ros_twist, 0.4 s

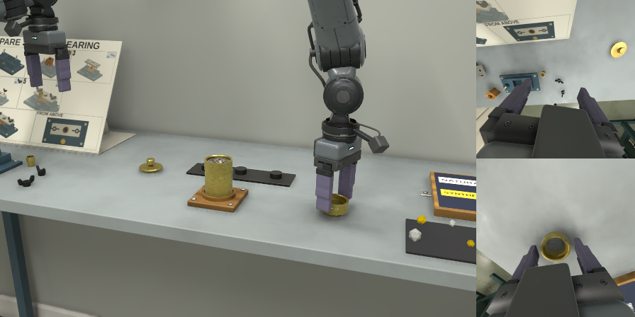R 447 -458 30, 0 0 -100, 99 -13 0, 72. L 324 221 202, 0 0 -100, 0 -100 0, 94. Base. Camera -388 -778 415, 79 52 -33, 55 -84 1

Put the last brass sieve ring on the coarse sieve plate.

right_twist: {linear: {x: 0.000, y: 0.001, z: -0.012}, angular: {x: 0.00, y: 0.00, z: 0.00}}
right_gripper: {position: 0.072}
left_twist: {linear: {x: 0.000, y: 0.000, z: 0.000}, angular: {x: 0.00, y: 0.00, z: 0.00}}
left_gripper: {position: 0.094}
cmd_vel: {linear: {x: 0.000, y: 0.000}, angular: {z: 0.000}}
